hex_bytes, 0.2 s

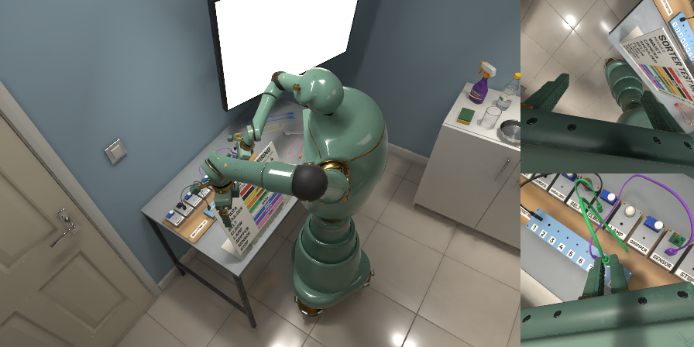R -253 1345 1193, -53 84 -8, -17 -1 98, 10. L -196 988 681, 0 100 0, 3 0 100, 110. Base. Camera 1487, -7 77 64, 100 10 0

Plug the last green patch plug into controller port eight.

7137A394C7F781080AFF5800800800800800800000800800800
